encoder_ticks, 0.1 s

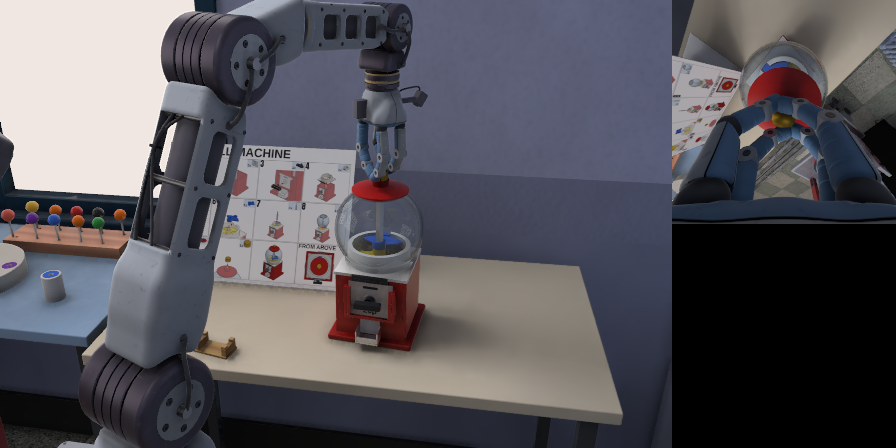R joints 24 19 78 0 83 116, 819 -228 323, 0 0 -100, -77 -64 0, 0, tips 19 -8 146, 18 -3 142, -18 9 147, -18 3 142. Torso joints 271. Base. Camera -308 -373 728, 89 18 -41, 19 -98 -1
2325,2262,2937,2048,2996,3368,0,19,-8,146,18,-3,142,-18,9,147,-18,3,142,271,0,0,2048

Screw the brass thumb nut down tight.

2325,2262,2939,2047,2994,3372,0,18,-26,146,18,9,144,-18,18,146,-18,-7,143,271,0,0,2048
